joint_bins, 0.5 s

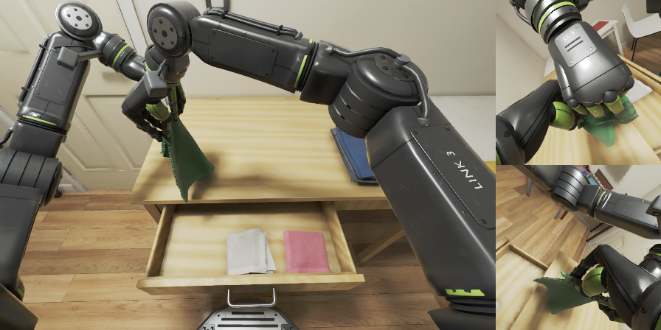R joints 101 -6 -84 66 105 -66 -20, 450 198 1048, 7 -7 -100, -2 100 -7, 0, tips 14 34 124, 22 46 124, 7 47 125, -13 47 122, -28 49 109. L joints 73 32 -35 69 101 -104 -51, 523 185 1049, -7 -15 -99, 0 99 -15, 0, tips 16 -36 124, 21 -51 126, 2 -48 126, -13 -47 122, -28 -49 109. Torso joints 381. Base. Head 0 49. Camera 102 3 1346, 66 0 -75, 0 -100 0

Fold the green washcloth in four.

122 117 132 95 129 123 104 0 128 128 128 128 128 128 128 128 128 128 128 128 128 128 128 141 116 121 90 117 124 107 0 128 128 128 128 128 128 128 128 128 128 128 128 128 128 128 128 128 128 128 128 128
